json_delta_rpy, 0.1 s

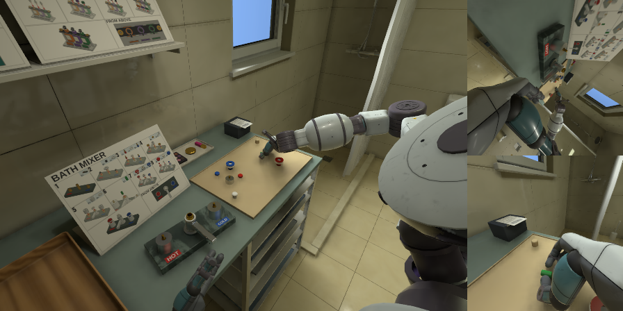R 821 -478 811, 54 15 -83, 27 -96 0, 11, tips 24 36 133, 26 80 135, 9 54 93. L 503 179 972, 7 -85 52, -45 44 78, 119, tips 21 14 152, 30 -130 154, 6 -130 154. Base. Camera 236 388 1504, 56 -61 -56, -75 -67 -1

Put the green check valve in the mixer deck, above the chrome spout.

{}
